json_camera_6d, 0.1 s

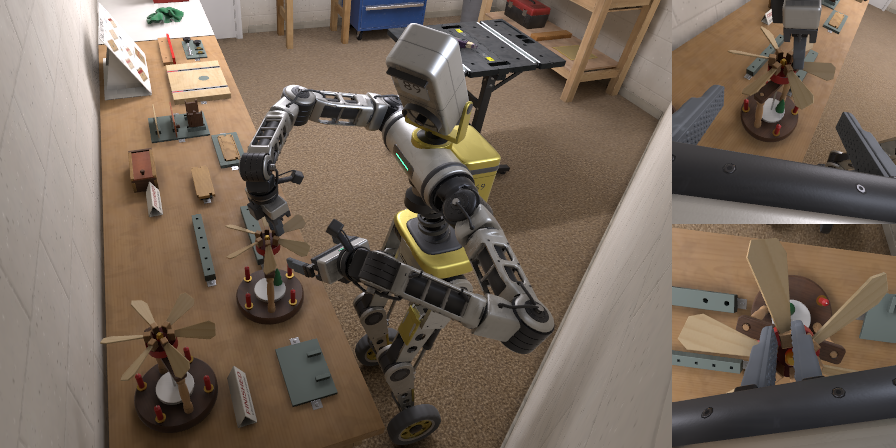R -147 10 1257, 13 64 76, 63 54 -56, 16. L -44 57 1077, -58 -13 80, 77 -39 50, 110. Base. Camera 1101, 5 -74 -67
{"right": {"position": [-0.147, 0.010, 1.257], "rotation": [0.764, -0.551, 0.337, 0.633, 0.537, -0.557], "gripper": 0.016}, "left": {"position": [-0.044, 0.057, 1.077], "rotation": [-0.253, -0.910, -0.329, 0.772, -0.395, 0.498], "gripper": 0.110}, "base": [0.000, 0.000, 0.000]}

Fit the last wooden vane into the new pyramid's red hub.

{"right": {"position": [-0.147, 0.009, 1.256], "rotation": [0.764, -0.550, 0.337, 0.633, 0.538, -0.557], "gripper": 0.026}, "left": {"position": [-0.044, 0.058, 1.077], "rotation": [-0.253, -0.910, -0.329, 0.772, -0.395, 0.498], "gripper": 0.110}, "base": [0.000, 0.000, 0.000]}
